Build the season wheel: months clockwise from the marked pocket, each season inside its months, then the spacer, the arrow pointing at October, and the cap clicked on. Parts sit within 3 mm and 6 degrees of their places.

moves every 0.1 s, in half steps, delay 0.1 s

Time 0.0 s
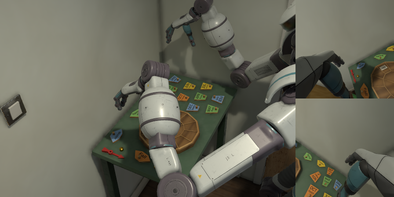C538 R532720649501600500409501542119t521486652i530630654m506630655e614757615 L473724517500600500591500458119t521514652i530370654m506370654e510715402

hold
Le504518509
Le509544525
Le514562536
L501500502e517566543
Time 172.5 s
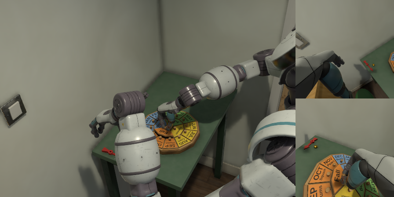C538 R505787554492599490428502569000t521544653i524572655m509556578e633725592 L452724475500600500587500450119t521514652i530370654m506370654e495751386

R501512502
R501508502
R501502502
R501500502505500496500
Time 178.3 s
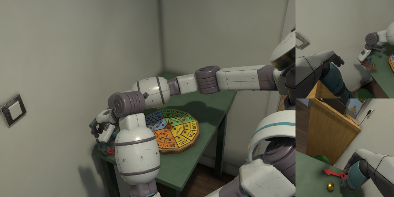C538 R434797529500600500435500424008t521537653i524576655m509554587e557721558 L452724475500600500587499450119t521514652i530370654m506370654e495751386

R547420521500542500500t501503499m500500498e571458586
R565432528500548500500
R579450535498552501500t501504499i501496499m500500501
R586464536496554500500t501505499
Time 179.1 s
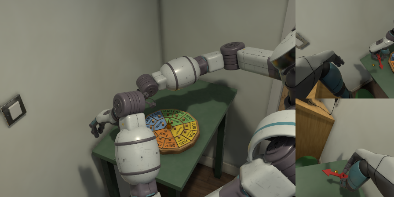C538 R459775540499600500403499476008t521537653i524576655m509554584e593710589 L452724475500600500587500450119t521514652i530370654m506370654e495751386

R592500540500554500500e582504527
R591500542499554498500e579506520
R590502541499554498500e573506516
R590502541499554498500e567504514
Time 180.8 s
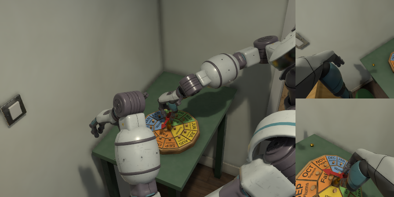C538 R509776562500600500422500562008t522537653i524577655m509555585e632711598 L452724475500600500587500450119t521514652i530370654m506370654e495751386

R502502499499504498500
R503506501499508498500
R503510501499510498500
R502508499
R500506500
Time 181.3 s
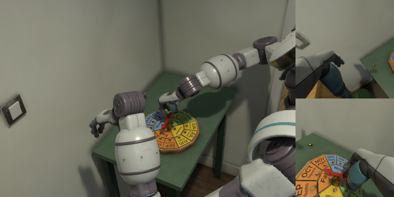C538 R509777562501600500425501566008t522537653i524577655m509555585e632712598 L452724475500600500587500450119t521514652i530370654m506370654e495751386

R500506500
R500506500
R499504498
R499504498
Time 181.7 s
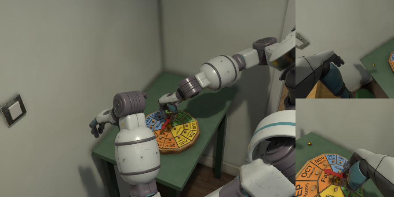C538 R509778562501600500425501566008t522537653i524577655m509555585e631713597 L452724475500600500587500450119t521514652i530370654m506370654e495751386

R500506500
R500506500
hold
hold
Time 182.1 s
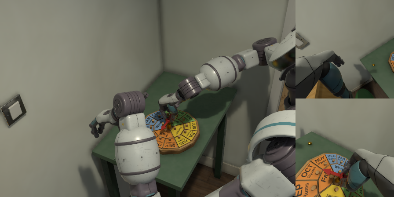C538 R509779562501600500425501566009t522537653i524577655m509555585e631713597 L452724475500600500587500450119t521514652i530370654m506370654e495751386

hold
R500508500
R500514500
R502518499
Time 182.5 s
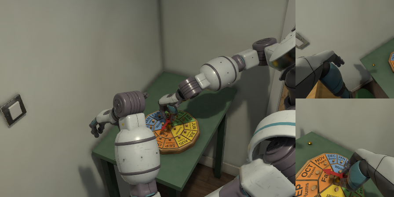C538 R509780562501600500425501566009t522537653i524577655m509555585e631713597 L452724475500600500587500450119t521514652i530370654m506370654e495751386

R500518500t500502500
R500514500t500501500i500499500
R500506500t500499500i500501500
hold
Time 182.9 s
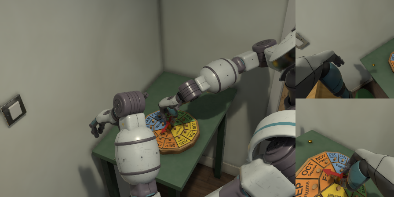C538 R509784562501600500425501566009t522536653i524577655m509555585e631715597 L452724475500600500587500450119t521514652i530370654m506370654e495751386

Rt500499500i500501500
Rt500499500i500501500
Rt500497500i499503500
Rt500495500i499507500m500500502
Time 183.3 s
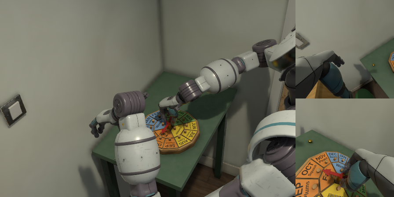C538 R509784562501600500425501566011t521535653i524578655m509555585e631715596 L452724475500600500587500450119t521514652i530370654m506370654e495751386

Rt500496500m500499504
Rt500499500m500498505
Rt500502500i500499500m499499504
R497492499m499500503
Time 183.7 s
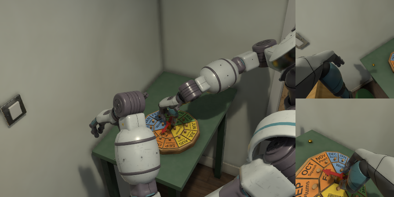C538 R509784562501600500425501566018t521531653i523585655m509554589e631715596 L452724475500600500587500450119t521514652i530370654m506370654e495751386

R492480497m500501502
R470474487m500501502e469494499
R443474475500498500500e438502493
R417482462e414512484
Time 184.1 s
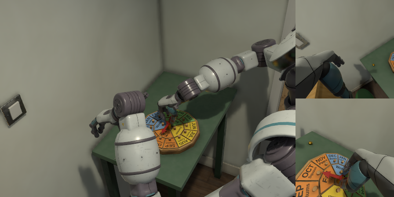C538 R508781561501600499425501566015t521533653i523583655m509554592e629714596 L452724475500600500587500450119t521514652i530370654m506370654e495751386

R405492455500496500500e401520474
R401494455e398520469
R401498455501496502500e400518463
R403502454501496502500e403516460
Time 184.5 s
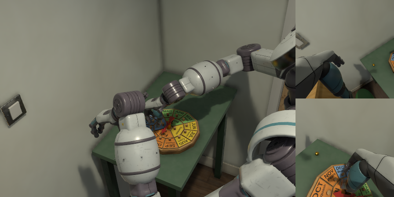C538 R490778553501600499424501565015t521533653i523583655m509554593e609717592 L452724475500600500587500450119t521514652i530370654m506370654e495751386

R401500455501496502500e403512456
R401510455501496502500e408514451
R401518455e413514447
R407532458502498504500e421516446
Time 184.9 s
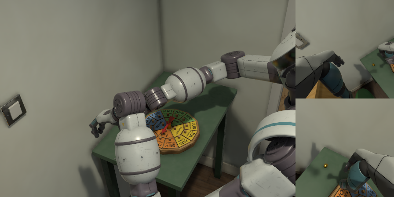C538 R467779542501600499422502562015t521533653i523583655m509554593e588720582 L452724475500600499587500450119t521514652i530370654m506370654e495751386

R417546462502496504500
R442554473
R467552486501498502500
R487540495
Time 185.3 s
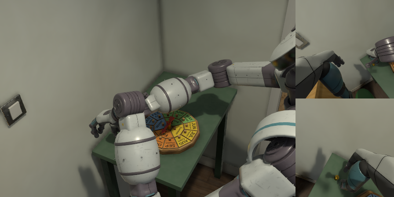C538 R451786535501600500421501561015t521533653i523583655m509554593e573724571 L452724475500600499587499450119t521514652i530370654m506370654e495751386

R497526499
R500514500
hold
hold
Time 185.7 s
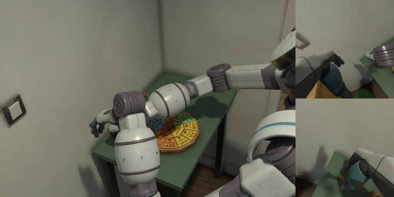C538 R448794534500600500420500561015t521533653i523583655m509554593e572727568 L452724475500600500587500450119t521514652i530370654m506370654e495751386

hold
hold
R501512502
R501522502t500501500i500498500
R503526501t500504500i501495500e501506497
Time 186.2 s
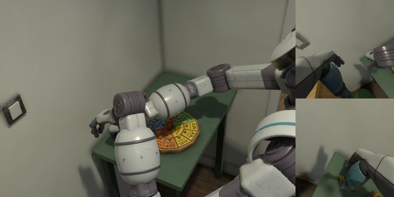C538 R448794534500600500420500560015t521533653i523583655m509554593e573728568 L452724475500600500587500450119t521514652i530370654m506370654e495751386

R500520500t500504500i501494500e501502497
R500514500t500504500i501494500e501502497
Rt500504500i500495500
R502506499t500504500i500495500
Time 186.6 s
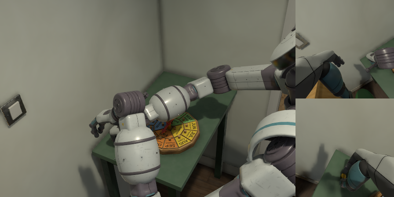C538 R448799534500600500420500561009t522537653i524577655m508554593e573729567 L452724475500600500587500450119t521514652i530370654m506370654e495751386

Rt500499500i500498500
Rt500503499i501495498m500500499
Rt500507498i501492497m500499496
R500504500
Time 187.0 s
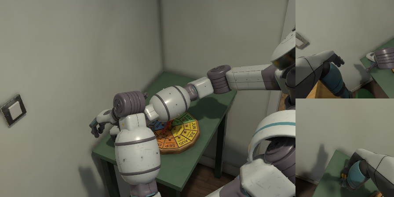C538 R448799534500600500420500561007t521538653i524575655m508554592e573729567 L452724475500600500587500450119t521514652i530370654m506370654e495751386

R503490501m500500496
R505470502m500500496
R511440506500498500500t501507498m500500496
R525418513500496500500e519462538
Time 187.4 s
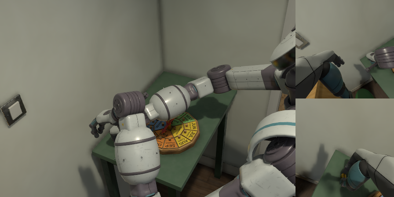C538 R448796534500600500420500560005t521538653i524574655m509554587e573728568 L452724475500600500587499450119t521514652i530370654m506370654e495751386

R550414524500496500500m500500496e539458553
R571426532500494500500e562464560
R588448540499494498500m500500496e580472561
R597464544499494498500e591476560
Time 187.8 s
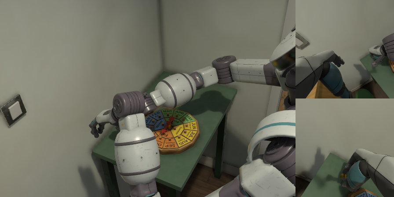C538 R458780538499600500418499558005t521539653i524574655m509554582e582721578 L452724475500600500587499450119t521514652i530370654m506370654e495751386

R602482546499494498500t502506499m500501498e600480556
R603494548499494498500e605482549
R603498548499494498500m500502499e609480543
R604500547499494498500e612476540
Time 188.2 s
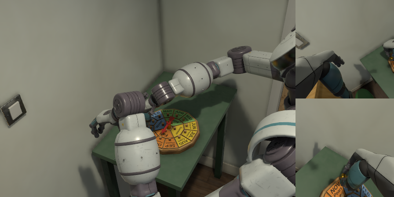C538 R476775547499600501416499555006t521538653i524574655m509555580e602717590 L452724475500600500587499450119t521514652i530370654m506370654e495751386

R604504546499494498500e614474534
R599504545497496499500e609472528
R581504538e590474519
R560506526499498498500
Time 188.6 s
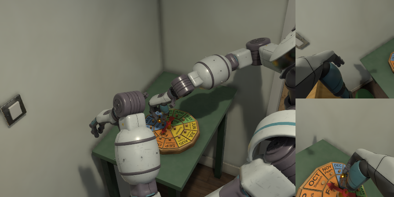C538 R500774557499600500414499551006t522538653i524574655m509556579e626711597 L452724475500600500587500450119t521514652i530370654m506370654e495751386

R533504514
R517510508
hold
hold
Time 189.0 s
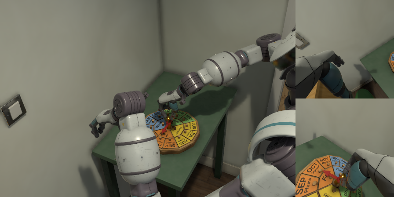C538 R509776561499600500413499550006t522538653i524574655m509556579e636709599 L452724475500600500587500450119t521514652i530370654m506370654e495751386

hold
hold
hold
R500502500
R501506502499500498500
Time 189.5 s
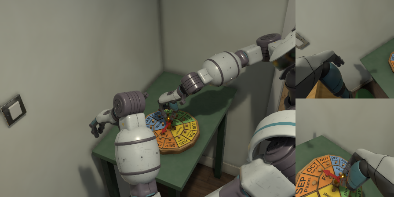C538 R509776561499600500413499550006t522538653i524574655m509556579e636709599 L452724475500600500587500450119t521514652i530370654m506370654e495751386

R501508502
R500508500499500498500
R500508500
R500506500
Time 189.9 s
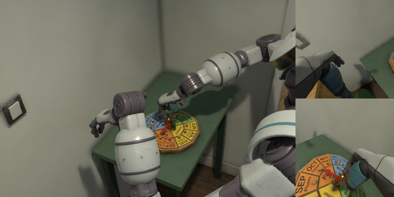C538 R509777562500600500413501550006t522538653i524574655m509556579e635709599 L452724475500600500587500450119t521514652i530370654m506370654e495751386

R500504500
R500504500
R500504500
R500506500
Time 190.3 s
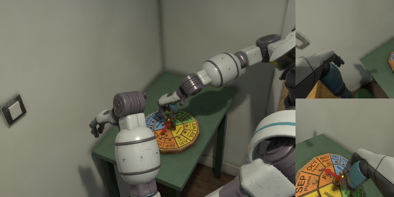C538 R509779562501600499413501550006t522538653i524574655m509556579e635710599 L452724475500600500587500450119t521514652i530370654m506370654e495751386

hold
hold
hold
R500502500
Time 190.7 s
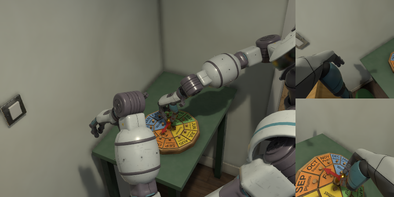C538 R509779562501600499413501550006t522538653i524574655m509556579e635710598 L452724475500600500587500450119t521514652i530370654m506370654e495751386

R500506500t500505499i501495499
Rt500502500i500498500
Rt500499500i500501500
hold
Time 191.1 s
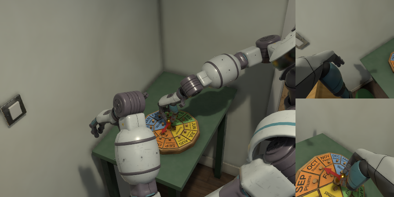C538 R509780562501600499413501550007t522538653i524575655m509556579e635710598 L452724475500600500587500450119t521514652i530370654m506370654e495751386

Rt500499500
Rt500499500i500501500
hold
Ri500501500
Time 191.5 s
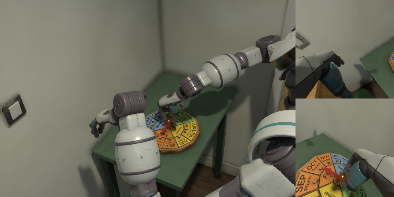C538 R509780562501600499413501550009t522537653i524576655m509556579e635710598 L452724475500600500587500450119t521514652i530370654m506370654e495751386

Ri499502500m500500502
R500492500i499502500m500498505
R500482500t500502500i500498500m500498513
R500478500t500505500i501495500
R500482500t500505500
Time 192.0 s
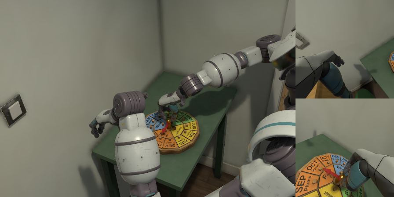C538 R509778562501600500413501550009t521537653i523578655m509554586e635710598 L452724475500600500587500450119t521514652i530370654m506370654e495751386

R500490500t500502500i500499500
R500496500t500503499i500496499
Rt500501500i500499500m500500501
Ri500499500
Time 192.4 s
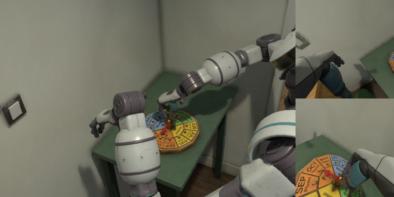C538 R509776562501600499413501550002t522541653i524573655m509554592e635709599 L452724475500600500587500450119t521514652i530370654m506370654e495751386

Rt500504499i501497499m500500498
Rt499502500i500498500m499500500
Rt499504500i500497500m500500501
Ri500498501m500500501
Rt500504500i500496500
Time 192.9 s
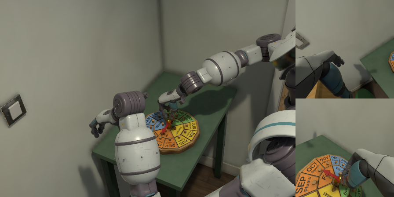C538 R509776562501600499413501550000t521544653i524570655m508554592e635709599 L452724475500600500587500450119t521514652i530370654m506370654e495751386

Rt500504500i500495500
Rt500504500
Rt500504500i500498500
R500506500t501503499i501495499m500500499
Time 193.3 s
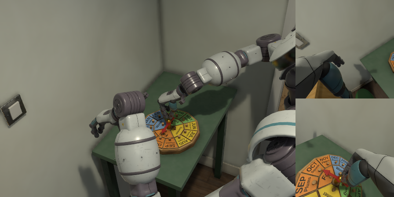C538 R509776562501600499413501550000t521548653i525566656m508554593e635709599 L452724475500600500587500450119t521514652i530370654m506370654e495751386

R500514500t501504499m500500497
R500516500m500500496
R500514500t501506498i501494498m500500496
R502520499t501508498i501492498m500500496
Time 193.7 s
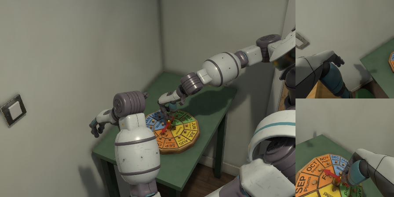C538 R509777562500600500413501550000t521549653i525565655m508554590e635710599 L452724475500600500587500450119t521514652i530370654m506370654e495751386

R502522499m500500496
R500522500m500500496
Rt501504499i500499500
Rt501503499m500500502
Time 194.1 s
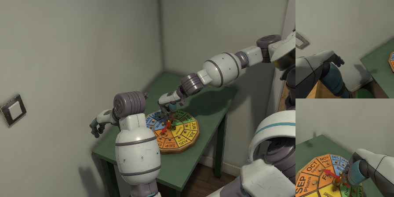C538 R509778562500600500413500550000t521549654i525564655m508554585e635710598 L453724475500600500587500450119t521514652i530370654m506370654e495751386

Rt501504499m500500505
Rt501506499i501497499
hold
Rt501505499i500499500
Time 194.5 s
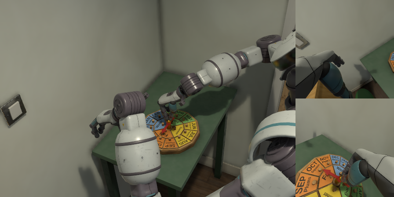C538 R509778562500600500413500550000t521548654i525564655m508554589e635710598 L453724475500600500587500450119t521514652i530370654m506370654e495751386

R502516499t501503499i500501500m500500501
R502510499m500500502
R503502501e499492503
R502494499m500500502
R500494500t501500500i499505501m500500502
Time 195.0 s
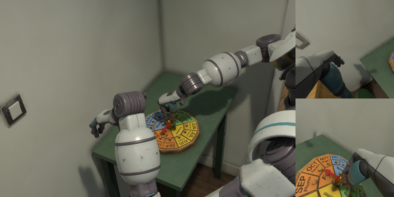C538 R509777562501600500413501550000t521548654i526564655m508554591e635709599 L452724475500600500587499450119t521514652i530370654m506370654e495751386

R500496500t500494500i498512502
Rt500489500i498515501m500500501
Ri498515501
Ri498512500
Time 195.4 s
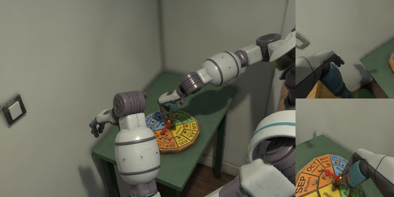C538 R509776562501600499413501550004t521540654i524574657m508554592e635709599 L452724475500600500587500450119t521514652i530370654m506370654e495751386

Ri499503499
hold
hold
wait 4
R500508500
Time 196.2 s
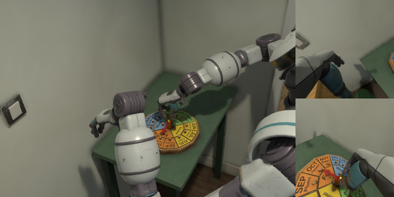C538 R509776562501600499413501550010t521537654i523579655m508554593e635709599 L452724475500600500587500450119t521514652i530370654m506370654e495751386

R500516500
R502524499
R500524500
R500516500
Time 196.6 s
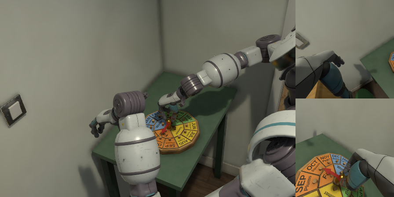C538 R509780562501600499413501550010t521537654i523579655m508554593e635710598 L452724475500600500587500450119t521514652i530370654m506370654e495751386

hold
hold
Rt500504500i500497500
Rt500507500i501493500
Rt500508500
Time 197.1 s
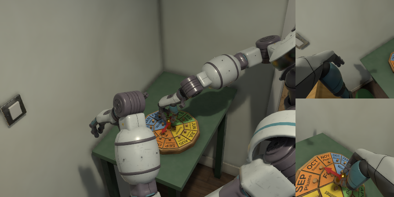C538 R509781562501600499413501550007t521538654i523577655m508554593e635711598 L452724475500600500587500450119t521514652i530370654m506370654e495751386

Rt500503499i500497499
Rt501507498i501494498m500500499
Rt501510497i501491497m500499496
hold
R500496500m500500496
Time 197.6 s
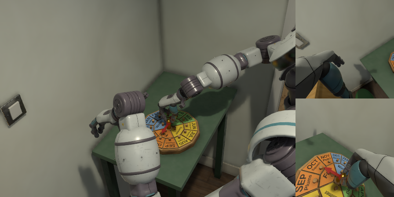C538 R509781562501600499413501550004t521540654i524575655m508554590e635711598 L452724475500600500587500450119t521514652i530370654m506370654e495751386

R500494500m500500496
Rm500500496
hold
Rm500500496
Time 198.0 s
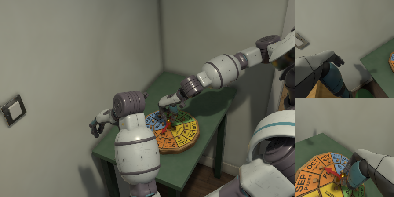C538 R509781562501600499413501550004t521540654i524575655m509554585e635711598 L452724475500600500587500450119t521514652i530370654m506370654e495751386

hold
Rm500500496
hold
Rm500501498
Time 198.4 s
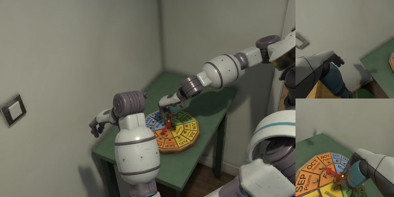C538 R509781562501600499413501550005t521540654i524575655m509554581e635711598 L452724475500600500587500450119t521514652i530370654m506370654e495751386

hold
Rm500502499
R500500500
R500502500t501507498i501494498m500500499
Rt500502499i500498499m500499500
Rt500499500i500501500
hold
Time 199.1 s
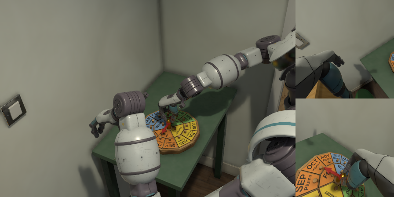C538 R509781562501600500413501550006t521539654i524575655m509555579e635711598 L452724475500600500587500450119t521514652i530370654m506370654e495751386

Ri500501500
Rt500499500i500501500
Rt500497500i499503500
Rt500496500i499504500m500499503
Rt501499500i500503500m500500505
Rt501501499i500501500m500500505
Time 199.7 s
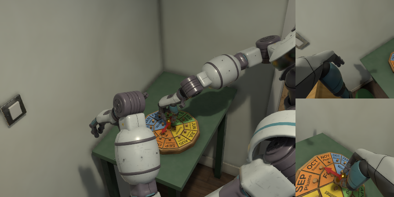C538 R509781562501600499413501550012t521535654i523580655m509554581e635711598 L452724475500600500587500450119t521514652i530370654m506370654e495751386

R500498500m500500509
R500486500m500500507
R500470500t500499500m500500506
R498444496t500496500i499504500
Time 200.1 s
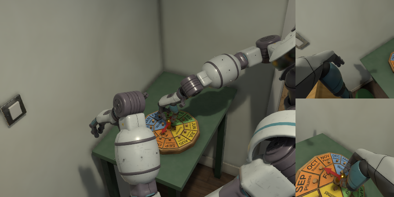C538 R509780562501600499413501550011t522536653i523580655m509554589e635711598 L452724475500600500587499450119t521514652i530370654m506370654e495751386

R500422491t500492500i499507499m500500502e495466509
R501410478t500490500i499510499e487464510
R499410459t500490500i499510500e476472506
R498428433e459490501
